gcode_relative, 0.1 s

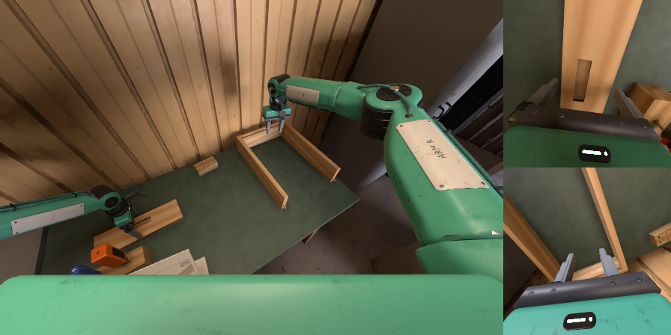R 773 -104 1074, 0 0 -100, -24 97 0, 48. L 416 499 851, -5 -2 -100, -85 -52 5, 110. Base. Head 0 50. Camera 132 2 1573, 64 0 -77, 0 -100 0

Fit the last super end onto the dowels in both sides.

T1 G91 G1 X0.6 Y0.2 Z-0.4
T2 G91 G1 X-0.2 Y0.8 Z-5.0 A-0.1 B0.3 C-0.1 S110.0
